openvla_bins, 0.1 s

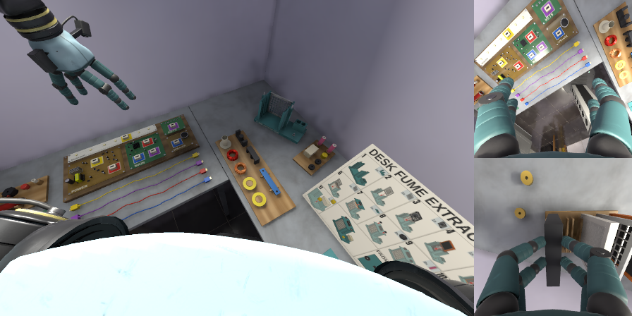R 715 534 277, 0 51 86, -75 -57 33, 19, tips 19 -16 130, 19 18 131, -19 18 131, -19 -17 130. L -335 -150 391, 0 51 86, 99 12 -7, 112, tips 19 66 131, 19 -66 131, -19 -66 131, -19 66 131. Base. Head 8 60. Camera 645, 0 -51 -86

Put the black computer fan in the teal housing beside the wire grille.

127 119 114 128 128 128 9 128 128 128 128 128 128 128 128 128 128 128 128 128 128 128 128 128 128 255 128 128 128 128 128 128 128 128 128 128 128 128 128 128 128 128 128
